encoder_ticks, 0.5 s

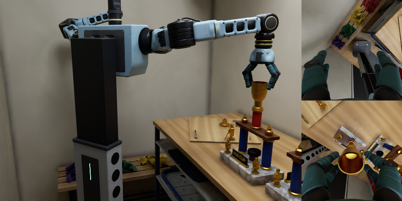R joints 83 140 -78 94 -84 96 -130, 72 -667 341, 0 0 -100, -9 -100 0, 58, tips 18 -37 131, 19 37 131, -19 37 131, -19 -37 131. L joints 116 66 -90 122 -68 105 -32, 368 240 420, 0 0 -100, 0 -100 0, 112, tips 19 66 131, 19 -66 131, -19 -66 131, -19 66 131. Torso joints 865. Base. Camera -1031 -885 534, 82 52 -23, 54 -84 -1
2988,3646,1159,3119,1096,3146,568,58,18,-37,131,19,37,131,-19,37,131,-19,-37,131,3370,2802,1026,3432,1277,3239,1688,112,19,66,131,19,-66,131,-19,-66,131,-19,66,131,865,0,0,2048

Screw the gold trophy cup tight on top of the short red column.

3002,3645,1157,3121,1087,3155,206,59,18,-37,131,19,38,131,-19,38,131,-19,-37,131,3369,2803,1026,3433,1276,3238,1688,112,19,66,131,19,-66,131,-19,-66,131,-19,66,131,865,0,0,2048
